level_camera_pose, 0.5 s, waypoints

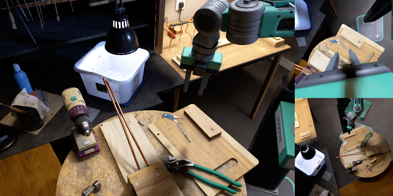R 156 510 609, -2 99 13, 97 5 -24, 36. Camera 726, 1 67 74, 100 -1 0
R539628402498599513597505476036

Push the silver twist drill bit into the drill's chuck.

R534660401487594532592500539036
